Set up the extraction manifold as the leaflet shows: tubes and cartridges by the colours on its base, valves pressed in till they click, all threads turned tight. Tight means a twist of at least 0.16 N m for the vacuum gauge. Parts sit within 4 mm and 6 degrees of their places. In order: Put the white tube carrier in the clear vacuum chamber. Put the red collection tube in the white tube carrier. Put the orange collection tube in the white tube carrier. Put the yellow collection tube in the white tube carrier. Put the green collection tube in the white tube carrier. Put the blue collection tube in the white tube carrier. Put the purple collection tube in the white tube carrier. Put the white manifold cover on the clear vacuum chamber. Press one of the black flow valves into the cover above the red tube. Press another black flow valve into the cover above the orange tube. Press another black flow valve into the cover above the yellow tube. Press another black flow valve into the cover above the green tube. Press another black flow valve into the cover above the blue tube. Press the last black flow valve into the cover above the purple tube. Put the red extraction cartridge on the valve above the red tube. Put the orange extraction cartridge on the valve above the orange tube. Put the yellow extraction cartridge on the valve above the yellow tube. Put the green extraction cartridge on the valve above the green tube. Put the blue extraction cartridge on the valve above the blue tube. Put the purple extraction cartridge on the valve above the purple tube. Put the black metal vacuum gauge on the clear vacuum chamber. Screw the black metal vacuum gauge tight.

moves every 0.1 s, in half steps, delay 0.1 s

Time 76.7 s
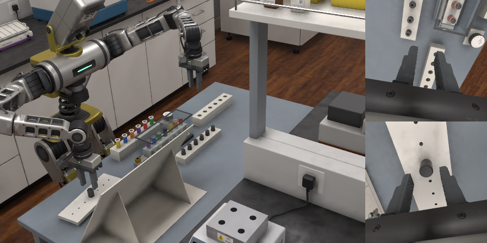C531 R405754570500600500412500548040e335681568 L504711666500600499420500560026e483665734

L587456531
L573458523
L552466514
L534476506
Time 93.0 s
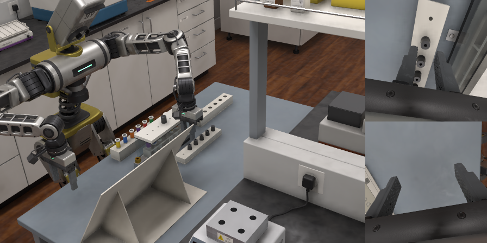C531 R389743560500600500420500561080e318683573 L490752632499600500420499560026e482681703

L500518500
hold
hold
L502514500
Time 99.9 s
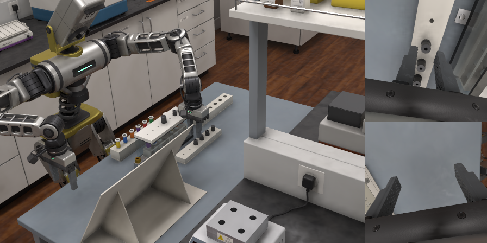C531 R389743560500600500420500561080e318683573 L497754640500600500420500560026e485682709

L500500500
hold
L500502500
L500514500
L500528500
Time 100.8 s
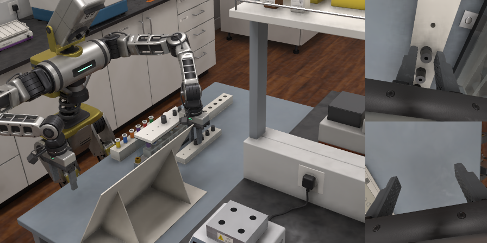C531 R389743560500600500420500561080e318683573 L497761640500600500420500560026e485686708

hold
L500500500500500500481
hold
hold
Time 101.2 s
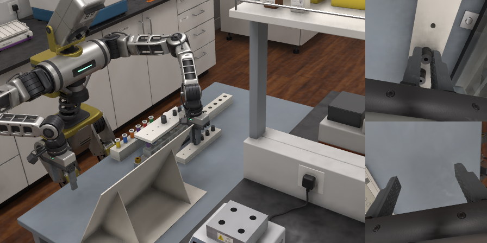C531 R389743560500600500420500561080e318683573 L497762640500600500420500560015e485686708

hold
L500496500
L500484500
L500464500
L500436500
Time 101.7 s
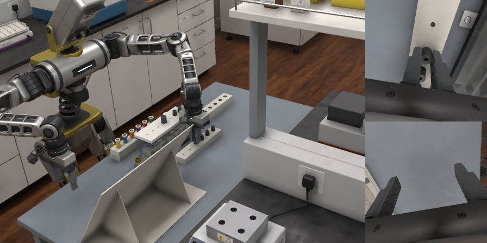C531 R389743560500600500420500561080e318683573 L497759640500600500420500560015e485685709

L498412501
L484398508
L467398517
L448410527
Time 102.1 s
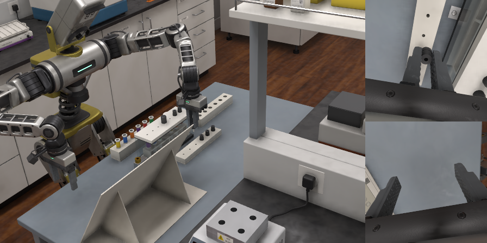C531 R389743560500600500420500561080e318683573 L494740641500600499420501560015e484677712

L434428534e495454538
L427456538e495462538
L427482538
L439504531
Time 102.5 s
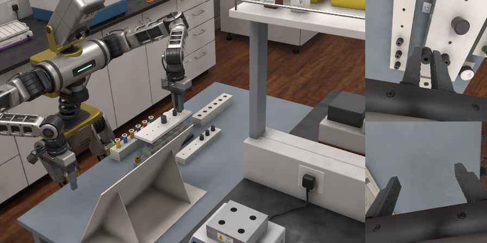C531 R388743560500600500420500561080e318683573 L480727649501600499420501560015e483667720

L458518521
L477524511
L493522504
L500514500
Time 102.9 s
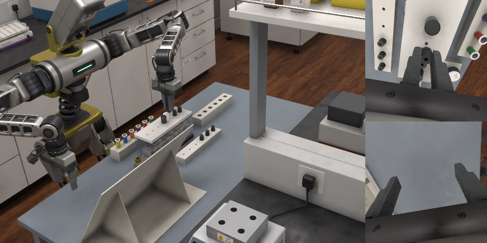C531 R389743560500600500420500561080e318683573 L473731652500600500420500560015e484667723

hold
hold
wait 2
L499504498
L499508498
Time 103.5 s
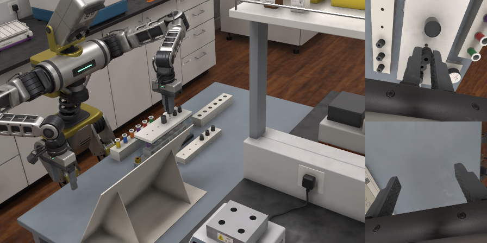C531 R389743560500600500420500561080e318683573 L473732652500600500420500560015e484668723

L500512500
L500516502
L500518502
L500520500
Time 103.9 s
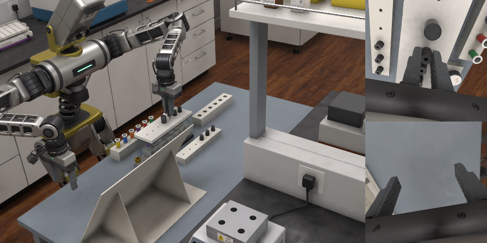C531 R389743560500600500420500561080e318683573 L473735652500600500420500560015e484669723

L500524500
L500526498
L500524500
L500522500
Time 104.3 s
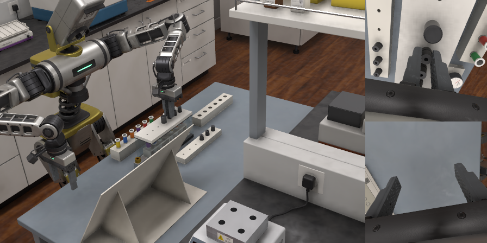C531 R388743560500600500420500561080e318683573 L473738652501600500420501560015e485671722

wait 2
L500508498
L500502498500500502511
L500500498
L500500500500500500500
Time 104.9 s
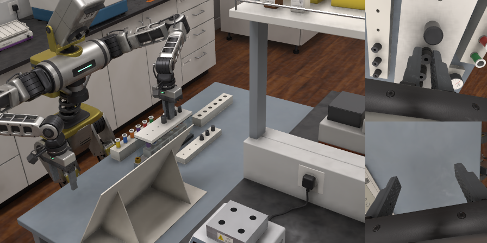C531 R388743560500600500420500561080e318683573 L473738652500600500420500560025e485671722

hold
L500496500
L500484500
L502468499
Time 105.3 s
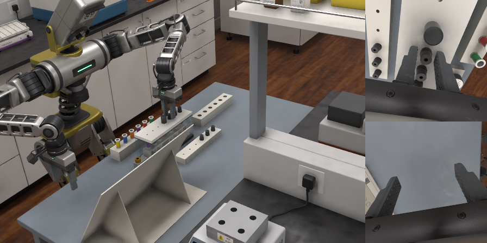C531 R389743560500600500420500561080e318683573 L473738652500600500420500560026e485671722

L515462497
L532464495
L553478494e498494500
L568494491e499500494
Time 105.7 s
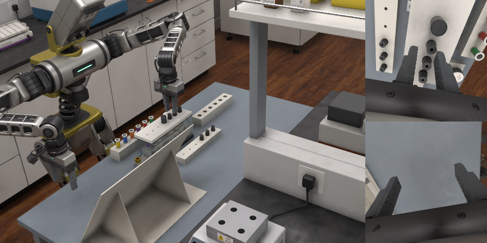C531 R389743560500600500420500561080e318683573 L477730651500600500420500560026e484668723

L575516489
L575536489
L572558490
L566576491
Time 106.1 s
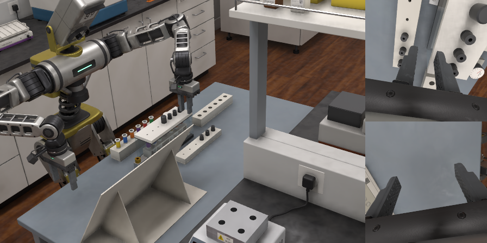C531 R389743560500600500420500561080e318683573 L491733650499600500420500560026e485671721

L549584493
L532580495
L515562497
L504540499
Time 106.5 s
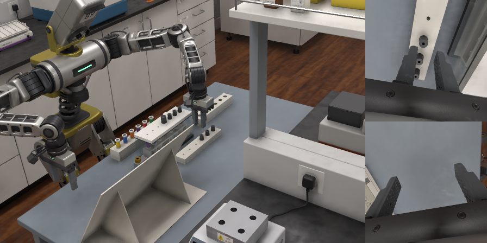C531 R389743560500600500420500561080e318683573 L502750648499600500420499560026e486681717

L500518500
hold
hold
hold
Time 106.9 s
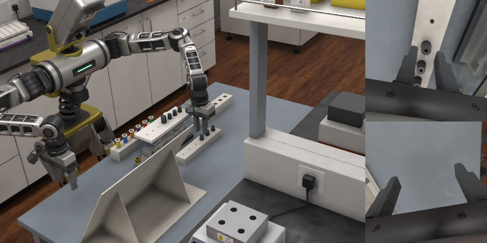C531 R389743560500600500420500561080e318683573 L503755648500600500420500560026e486683716

L500514500
L500528500
L500532500
L500526500
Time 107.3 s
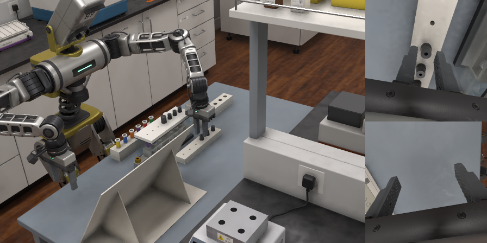C531 R389743560500600500420500561080e318683573 L503759648500600500420500560026e487685716

L500514500
L500506500
hold
L500500500500500500481
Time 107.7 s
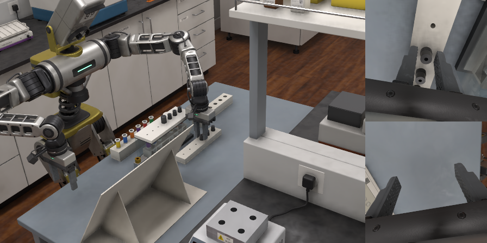C531 R389743560500600500420500561080e318683573 L503761648500600500420500560026e487686716

hold
hold
hold
L500498500
L500490500
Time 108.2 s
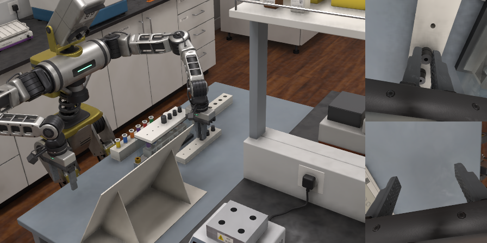C531 R389743560500600500420500561080e318683573 L503761648500600500420500560015e487686716

L500480500
L500464500
L499450498e497470503
L489438487
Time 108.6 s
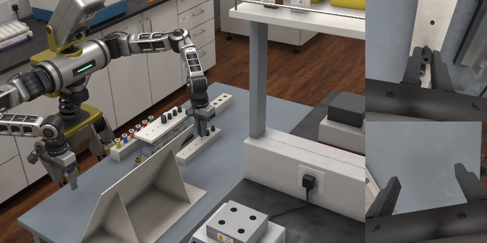C531 R389743560500600500420500561080e318683573 L503756648500600500420500560015e487684716

L473432475
L454430460
L439430453
L430434457
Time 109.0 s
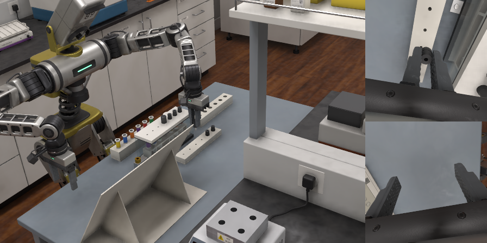C531 R389743560500600500420500561080e318683573 L496741642500600500420500560015e485677713

L424442465
L419454477
L416468488
L418482501e489474495
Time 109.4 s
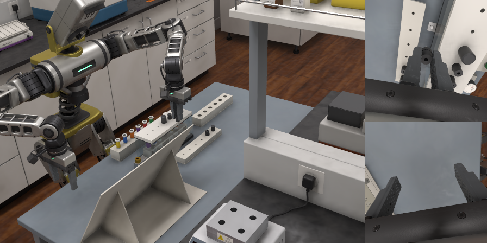C531 R389743560500600500420500561080e318683573 L477729635500600500420500560015e481669707

L419496512e492478500
L435506515
L454512514
L478514507
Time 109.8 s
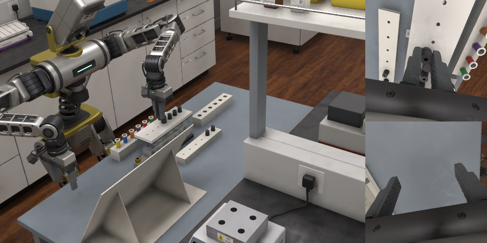C531 R388743560500600500420500561080e318683573 L464729637500600500420500560015e480666707

L493514502
hold
hold
hold
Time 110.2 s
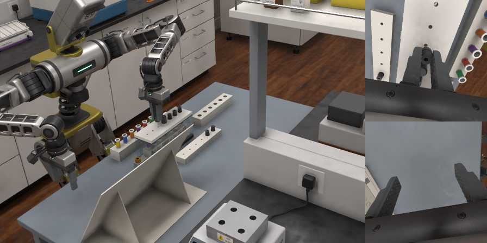C531 R389743560500600500420500561080e318683573 L462731638500600500420500560015e480667707

L500502498
L502506499
L502508500
L500510500
L500516500
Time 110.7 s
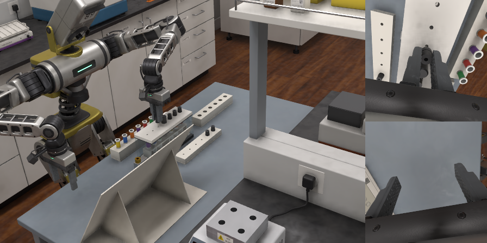C531 R389743560500600500420500561080e318683573 L462733638500600500420500560015e480667707

L500520500
L500520500
L500524498
L500528498
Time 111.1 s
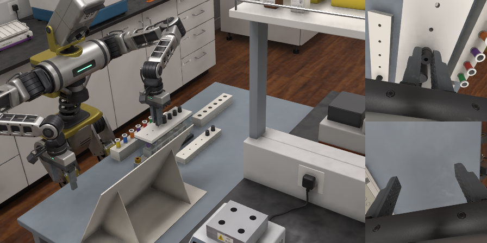C531 R388743560500600500420500561080e318683573 L462736638500600500420500560015e481668706

L500524498
L500524498
hold
hold
L500508498
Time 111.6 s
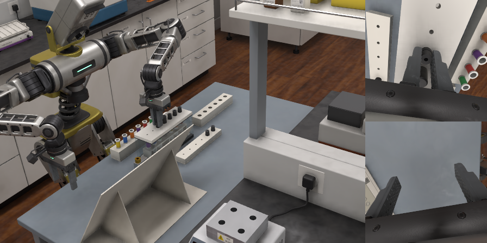C531 R388743560500600500420500561080e318683573 L462738638500600500420500560015e481670706

L500504498500500502511
L500502498
hold
hold
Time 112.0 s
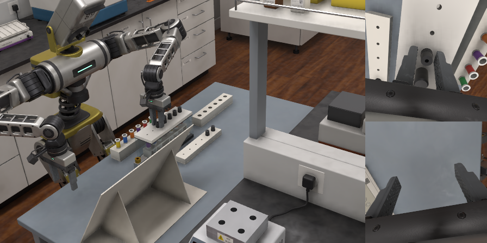C531 R389743560500600500420500561080e318683573 L462738638499600500420499560026e481670706

L500496500
L500482500
L503468503
L519458507
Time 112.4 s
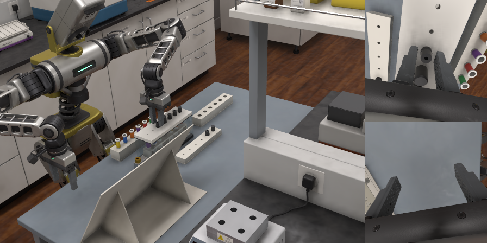C531 R389743560500600500420500561080e318683573 L462735638499600500420500560026e481669707

L536458513
L558468522
L575484530e511496542
L582500534
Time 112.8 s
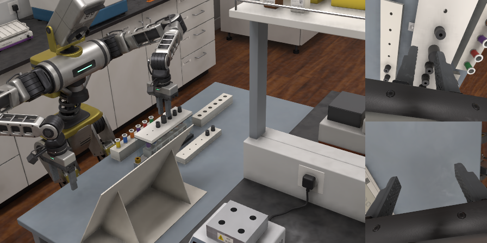C531 R388743560500600500420500561080e318683573 L471728641499600500420500560026e482667711

L583512532
L583526532
L585536533
L583546532
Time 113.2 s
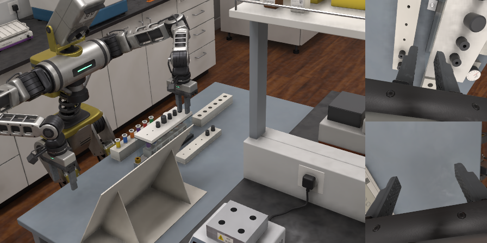C531 R389743560500600500420500561080e318683573 L489731648499600500420499560026e484670719

L579552531
L566560526
L551564520
L536562513
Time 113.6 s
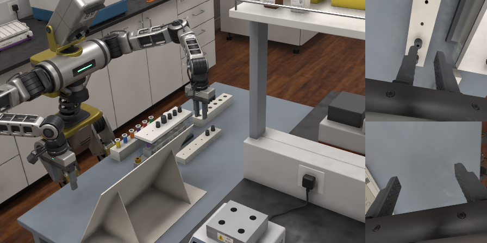C531 R389743560500600500420500561080e318683573 L504743655499600500420499560026e487677723

L523554508
L509542504
L502528500
L500514500
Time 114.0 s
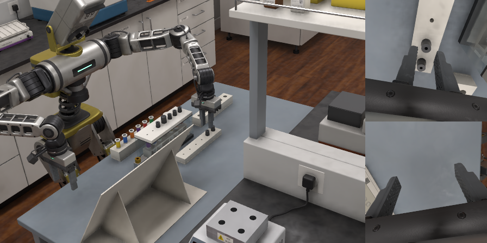C531 R389743560500600500420500561080e318683573 L509754656499600500420499560026e487683723

hold
hold
L498514500
L498528500
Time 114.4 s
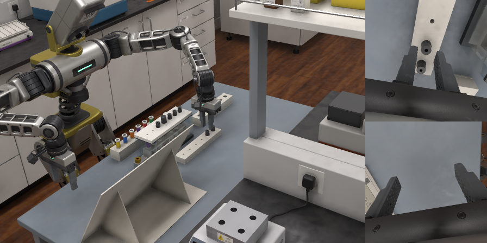C531 R389743560500600500420500561080e318683573 L509755656499600500420500560026e487684723

L500534500e499508494
L500526500
L500512500
hold
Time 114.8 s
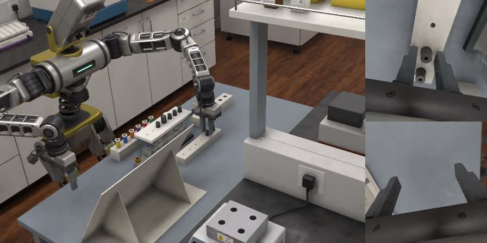C531 R389743560500600500420500561080e318683573 L509761656499600500420499560026e488686722

hold
L500500500500500500481
hold
hold
hold
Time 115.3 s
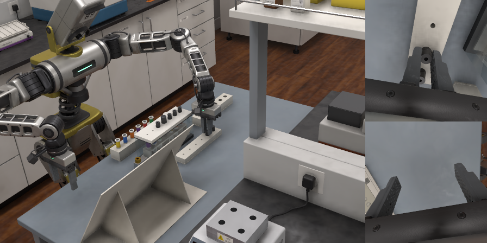C531 R389743560500600500420500561080e318683573 L509761656499600500420500560015e488686722

hold
L500494500
L500484500
L500470500
L497460497
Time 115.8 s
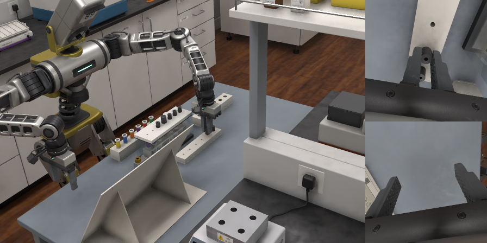C531 R389743560500600500420500561080e318683573 L509759656499600500420500560015e487685722

L487450485
L474444469
L456440452
L440438441
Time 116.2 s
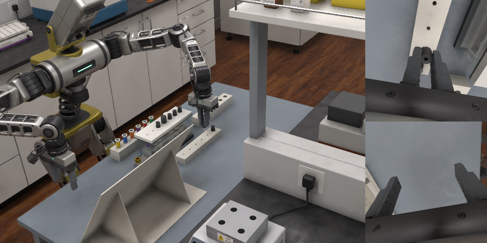C531 R389743560500600500420500561080e318683573 L505748652499600500420500560015e487681721

L430438438
L425442443
L421446452
L419454460e480464464
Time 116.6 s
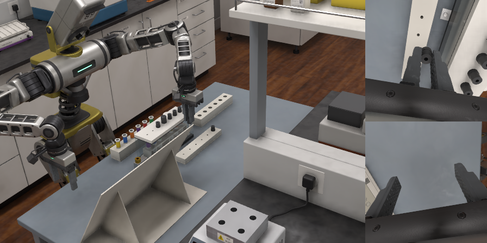C531 R389743560500600500420500561080e318683573 L487734638500600500420500560015e483673710

L415464467
L412476473
L410488483
L410498489
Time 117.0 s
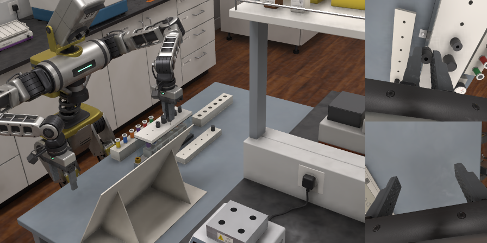C531 R389743560500600500420500561080e318683573 L471728632500600500420500560015e480668705

L427508495
L449514498
L473514500
L490514500
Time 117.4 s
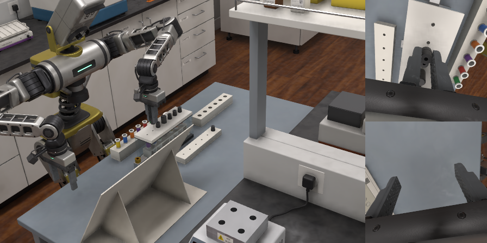C531 R389743560500600500420500561080e318683573 L457730631500600500420500560015e477666701

hold
hold
L502500500
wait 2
L502502500
L502504500
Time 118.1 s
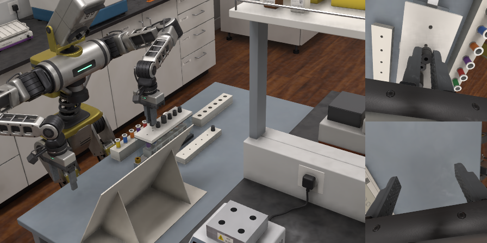C531 R389743560500600500420500561080e318683573 L457731631499600500420500560015e477667700

L501508502
L500512502
L500516500
L500518498
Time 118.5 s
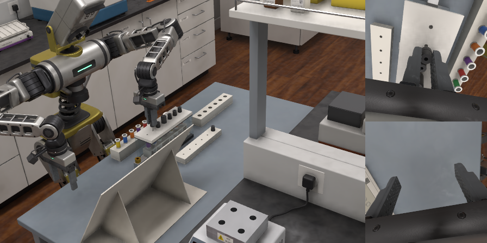C531 R389743560500600500420500561080e318683573 L457733632499600500420499560015e478668700

L502520500
L502524500
L502526500500500498500
L502526500
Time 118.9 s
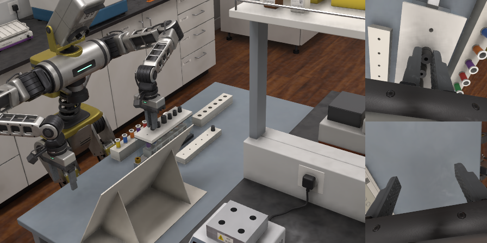C531 R388743560500600500420500561080e318683573 L457736632499600500420500560015e478669700

L502524500
hold
hold
L502510500
L502504500500500500511
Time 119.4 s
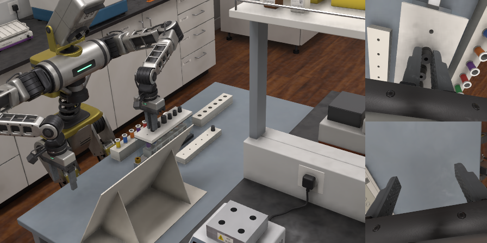C531 R388743560500600500420500561080e318683573 L457738632500600500420500560015e478670699

hold
hold
hold
L500496500
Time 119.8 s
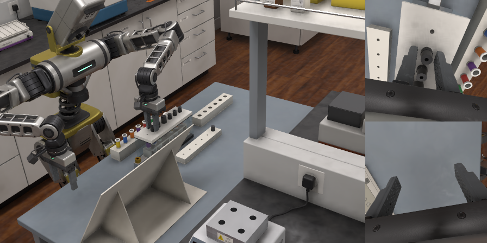C531 R389743560500600500420500561080e318683573 L457738632500600500420500560026e478670700

L500482500
L502466500
L519458509
L538460521
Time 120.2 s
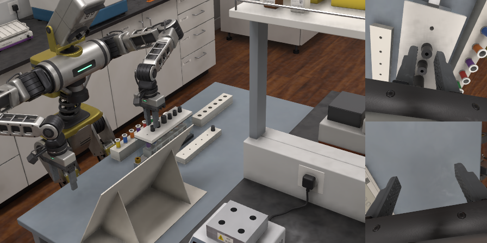C531 R389743560500600500420500561080e318683573 L458733632500600500420500560026e478668700

L562468535e514486546
L578480543e518494556
L585494547e519506558
L585504549e518514554
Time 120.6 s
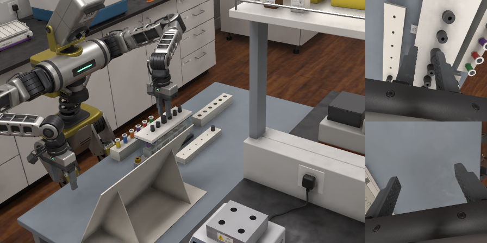C531 R389743560500600500420500561080e318683573 L472727640500600499420500560026e481666710

L585514549e515514551
L587522548
L587530548
L585538547
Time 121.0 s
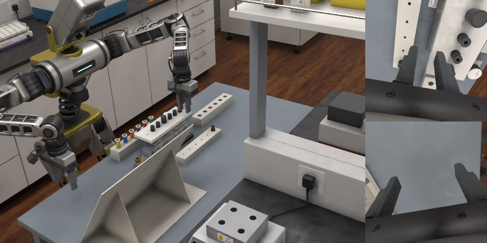C531 R388743560500600500420500561080e318683573 L490731650500600499420500560026e484669721

L585546549
L582552546
L569558539
L555560529
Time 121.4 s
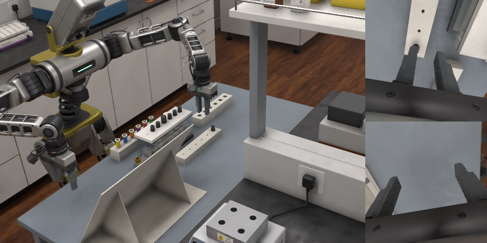C531 R389743560500600500420500561080e318683573 L509743661500600499420500560026e487678729

L536556521
L522548511
L509536504
L502526500
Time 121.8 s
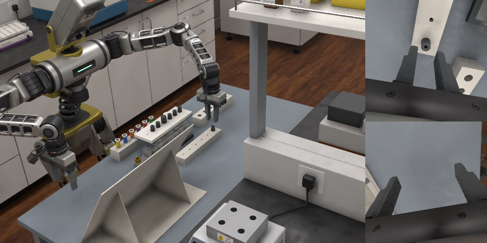C531 R389743560500600500420500561080e318683573 L515753664500600500420500560026e488682730

L500514500
hold
hold
hold
L498514500
